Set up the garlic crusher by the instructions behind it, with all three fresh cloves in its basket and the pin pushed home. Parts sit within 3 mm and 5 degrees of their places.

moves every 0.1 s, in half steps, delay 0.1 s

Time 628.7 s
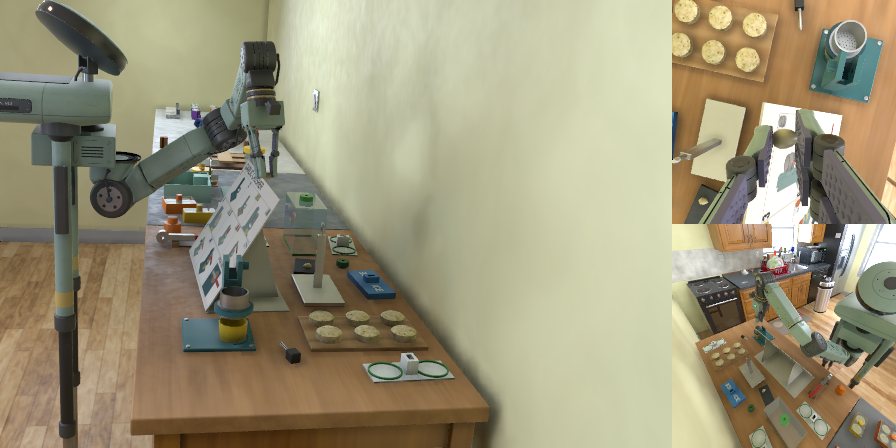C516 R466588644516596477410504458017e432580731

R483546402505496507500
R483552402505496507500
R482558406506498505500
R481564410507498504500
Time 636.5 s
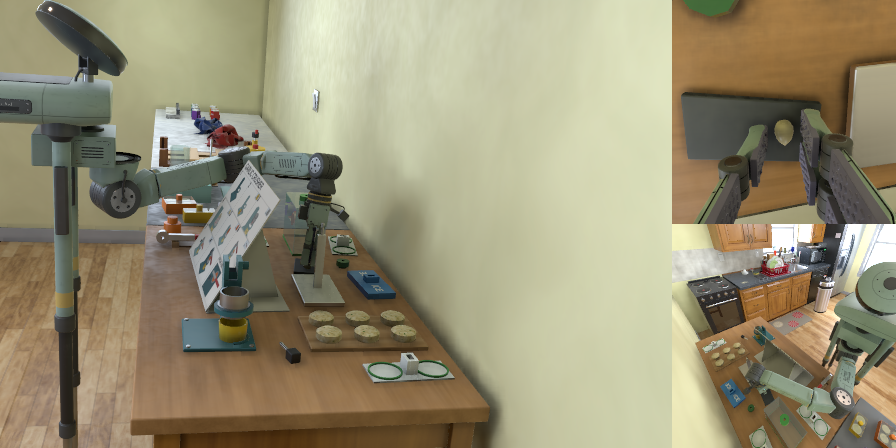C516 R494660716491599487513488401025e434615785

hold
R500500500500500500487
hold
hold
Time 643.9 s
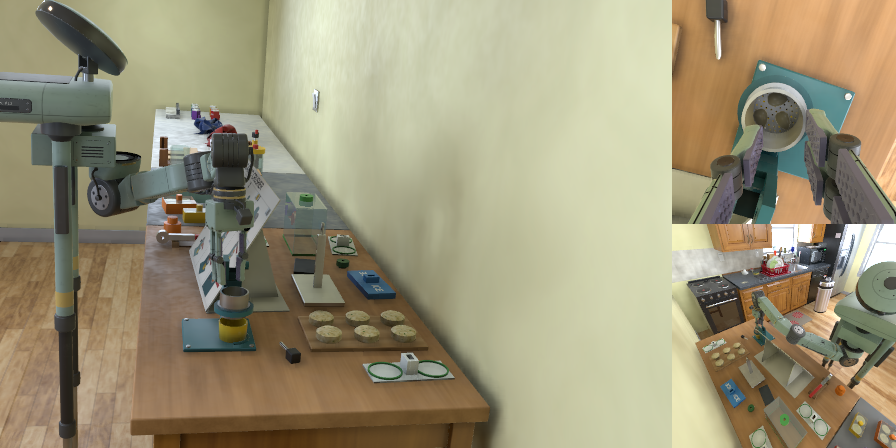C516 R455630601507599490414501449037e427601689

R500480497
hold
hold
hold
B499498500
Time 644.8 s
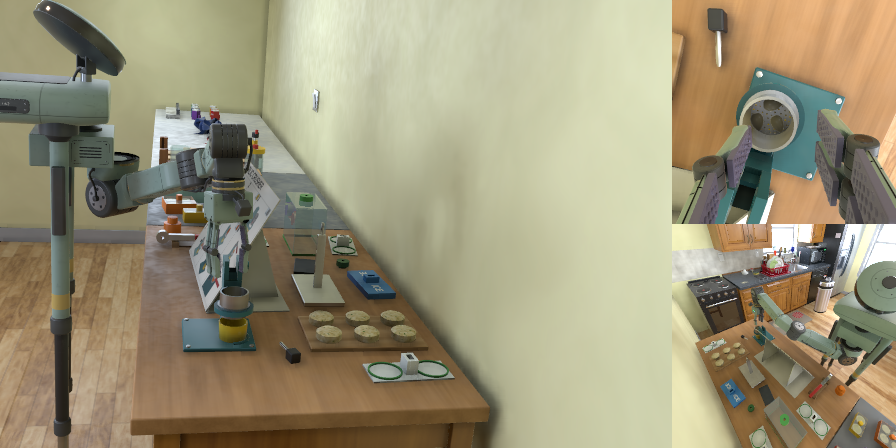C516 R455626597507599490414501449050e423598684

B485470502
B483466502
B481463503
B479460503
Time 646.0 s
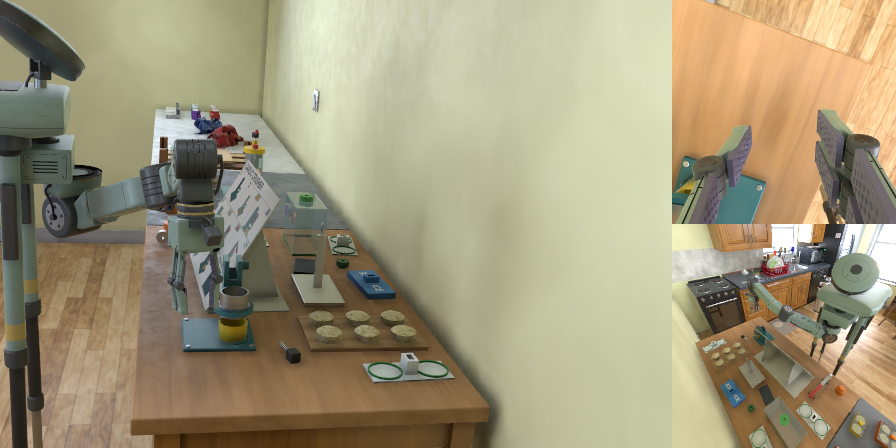C516 R448626549507599490415501447050e414598636

B490481501
B493487501
B497493501
hold
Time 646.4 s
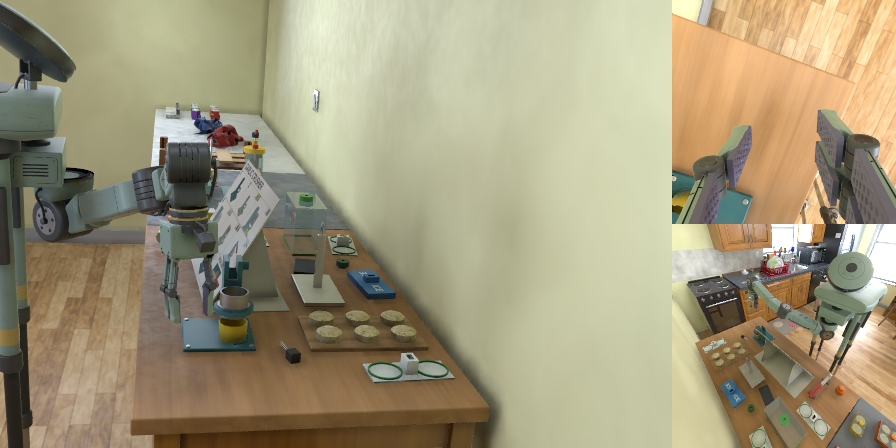C516 R446626541507599490415501447050e413598627

hold
hold
hold
hold
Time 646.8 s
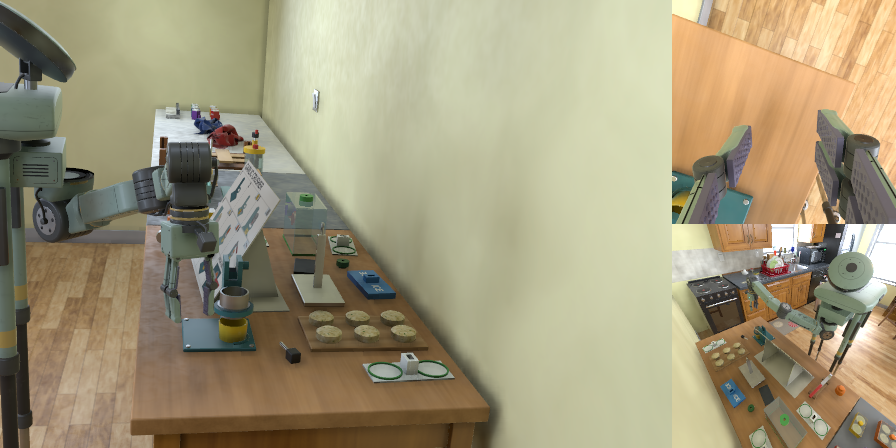C516 R447626542507599490415501447050e413598627

hold
R495500528
R490498560501500501500
R488498591503498503500
R483498605
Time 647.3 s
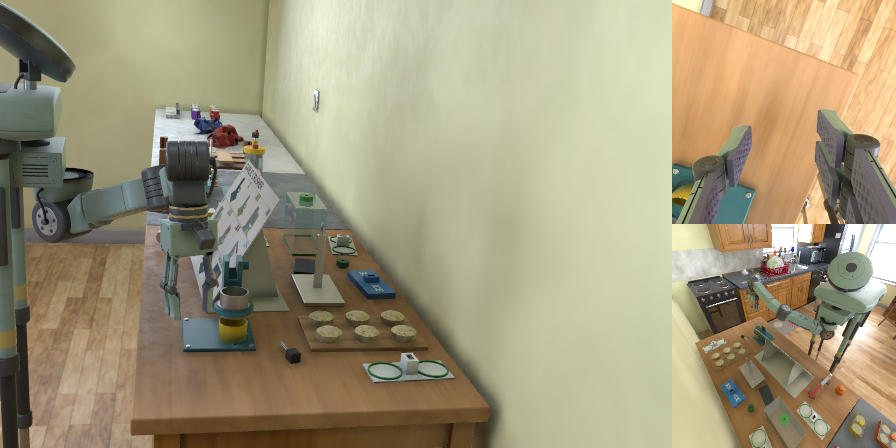C516 R446626547507599491415501447050e418598634

R482498612503498503500
R483498614504500504500
R483498614504500504500
R482498612504498504500
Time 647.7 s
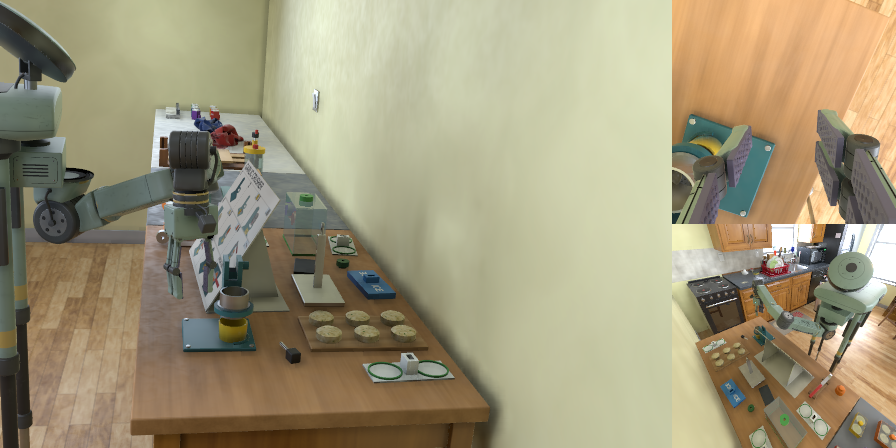C516 R442626567506599492416501446050e427596659

R479498615504498504500
R479500612504498504500e504506598
R480500611504500504500e500512596
R481500614504500504500e494514596
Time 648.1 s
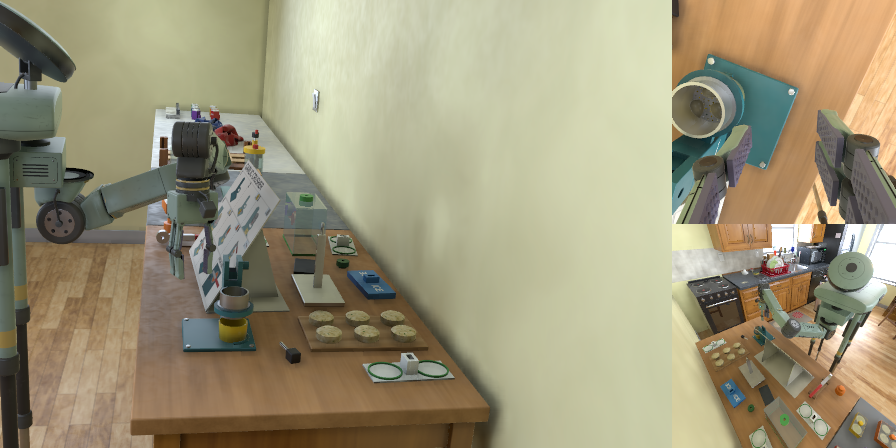C516 R438626593505600494416501445050e429597681

R481502614506498503500
R479502612506498503500
R476502612e460490606
R478502614504500504500e452490609
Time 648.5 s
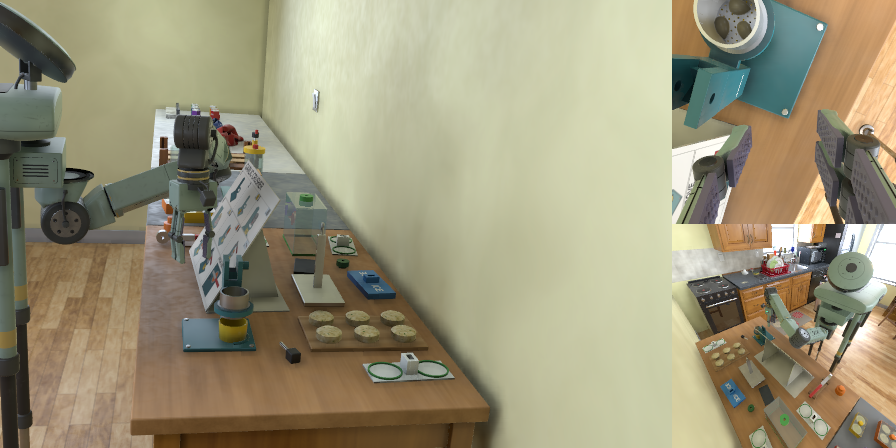C516 R434626616503600496417501445050e426599702

R476502612e450500602
R476502610503498503500e438496601
R475504611503498503500e432502598
R475504611e423502593
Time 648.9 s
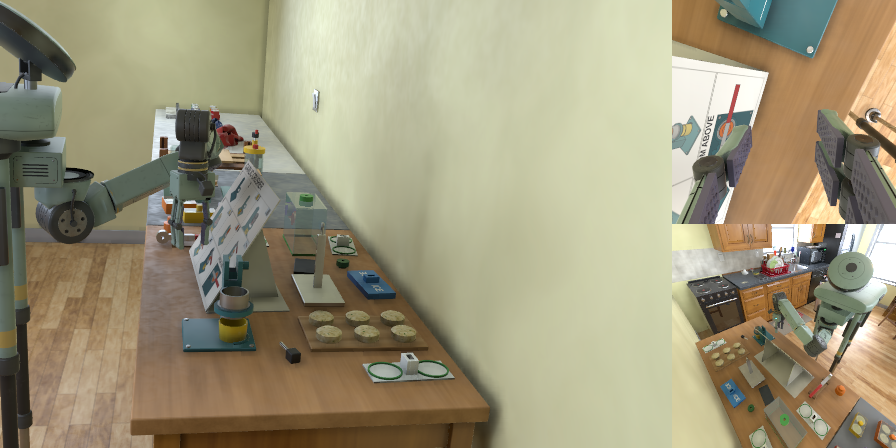C516 R429627640502600498417501444050e415598725

R475506611503500503500e415504590
R472504611e402500586
R470506610503500503500e393500578
R471506610e380496571
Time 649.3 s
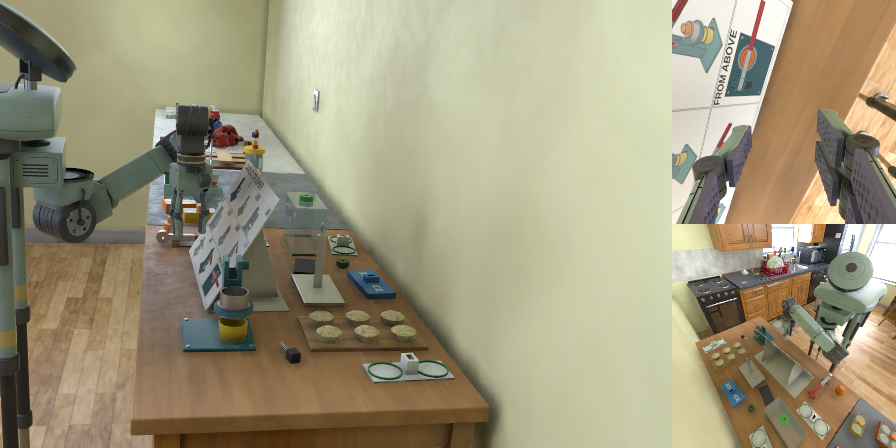C516 R423628663501600499417500444050e397599744

R469508611e373498562
R468508607e374504552
R466510608e367502539
R466510606e363498525
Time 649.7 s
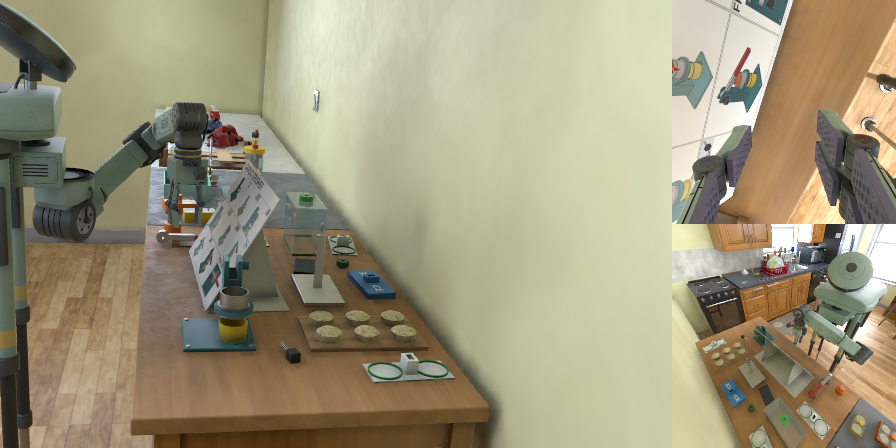C516 R417629686501600499417500444050e371600758

R468510604501498501500e367496512
R466510608e374504505
R468510607e381502495
R469510606e388492482
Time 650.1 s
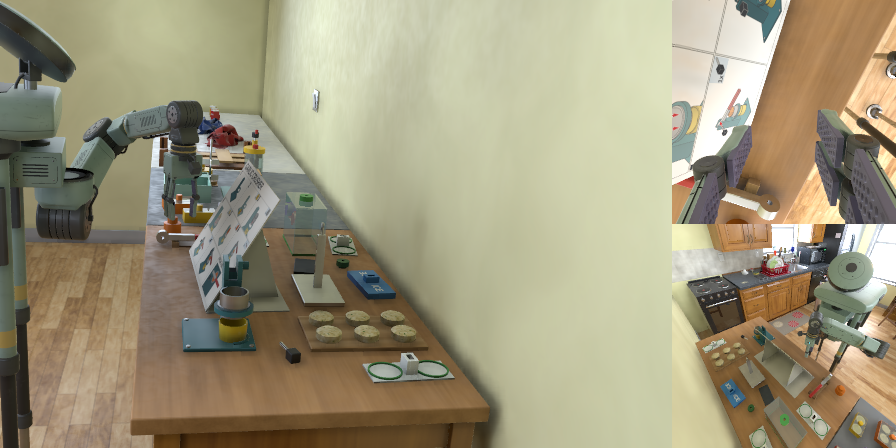C516 R409631708500600499418500443050e342601761

R469510606e402500482
R469510606e416502478
R469510606e429504479
R470510607e437496476
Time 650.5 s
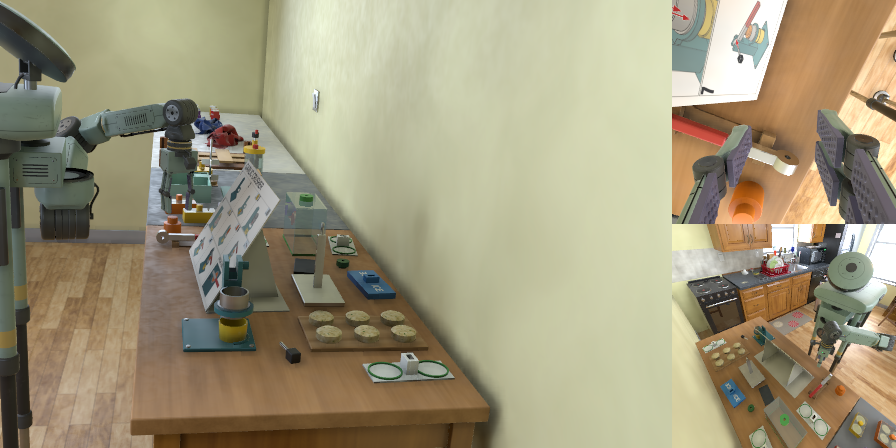C516 R403634731500600499418499443050e321601758

R472510605e453504483
R472510605e461500483
R473514604e470494482
R476516598e479502491
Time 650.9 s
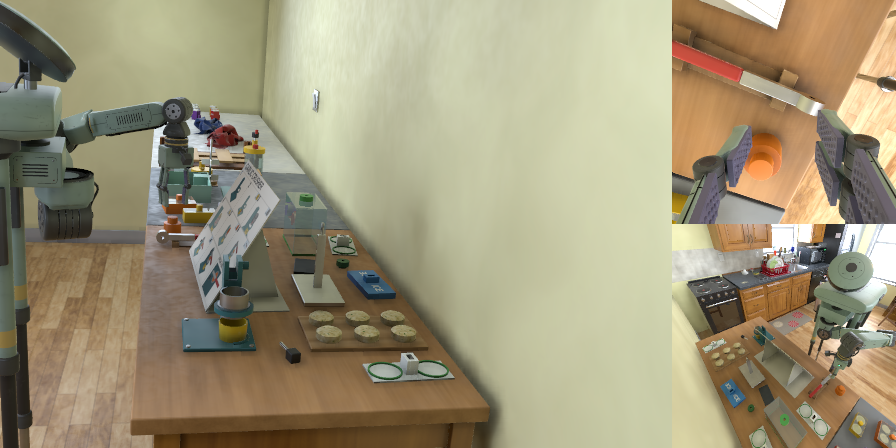C516 R396636753500600499418499443050e310602754

R485520571
R493520543
R498514517
hold
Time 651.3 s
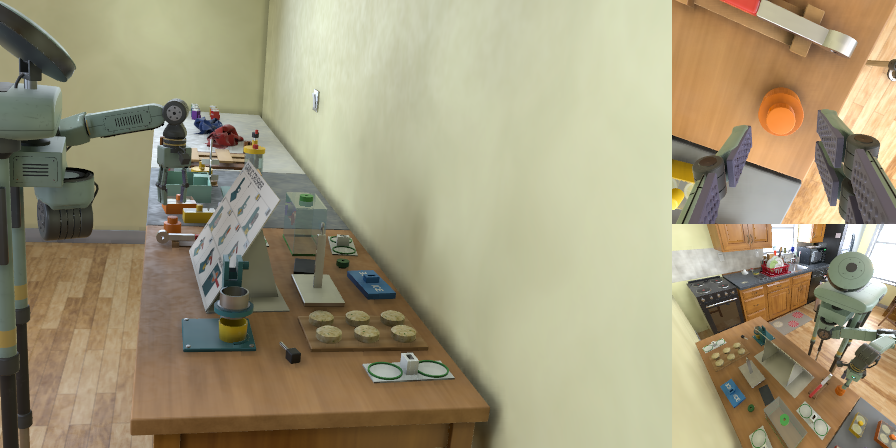C516 R392640769500600499418499443050e307604753

hold
hold
R501500501
R501502501
R501518499
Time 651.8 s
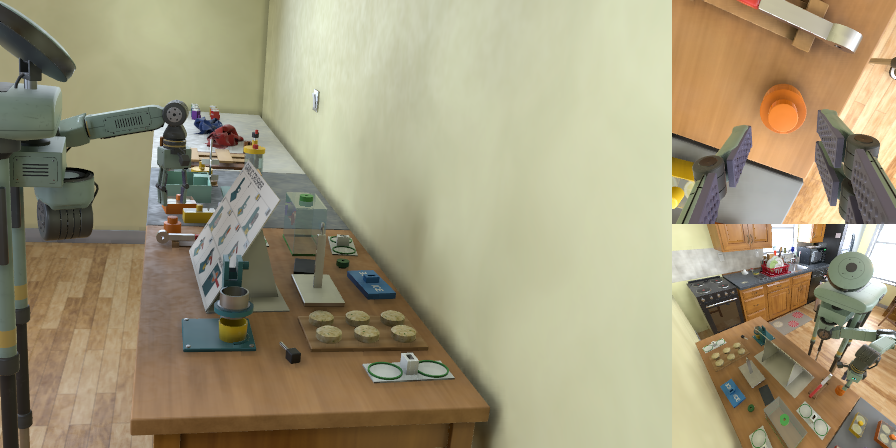C516 R392640769500600500418500443050e307604753

R501536499
R503550500
R501552501
R500544500501500499500
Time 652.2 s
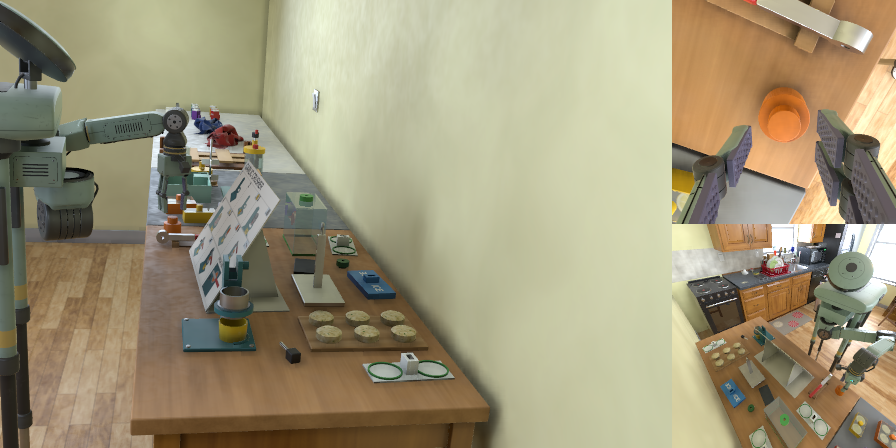C516 R392647769500600500418500443050e306607754

R500530500
R500516500
hold
hold
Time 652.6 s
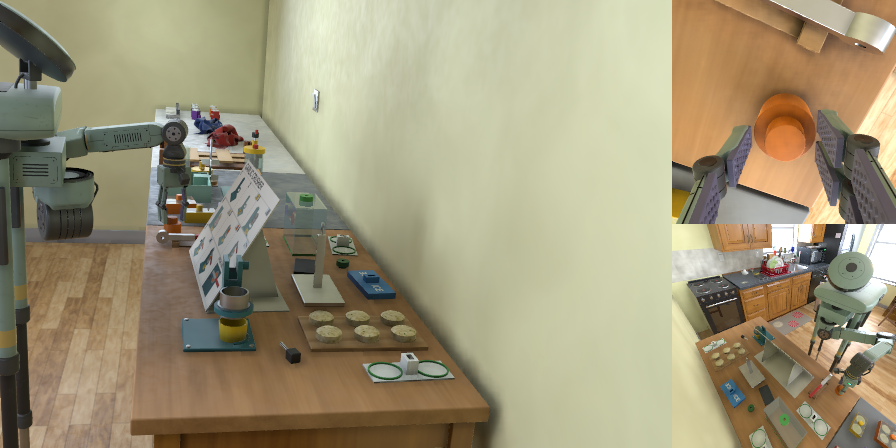C516 R392654769500600500418501443050e305611754

R500500500500500500474
hold
hold
hold
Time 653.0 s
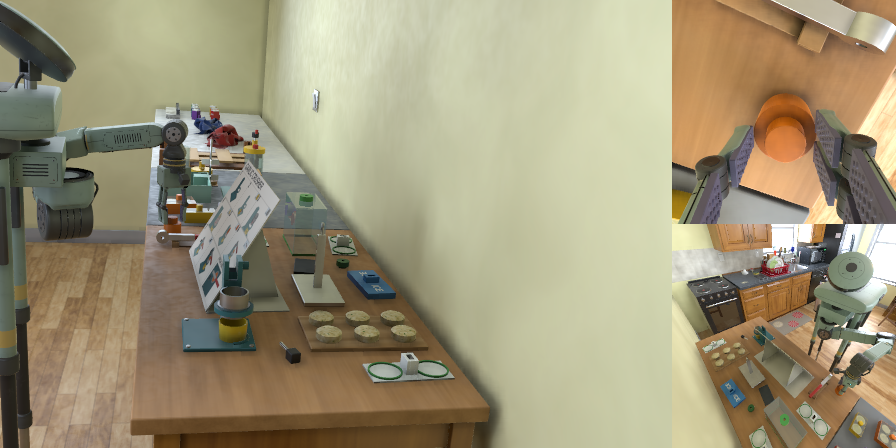C516 R392654769500600501418501443044e305611754

hold
hold
hold
R501500499500500500493
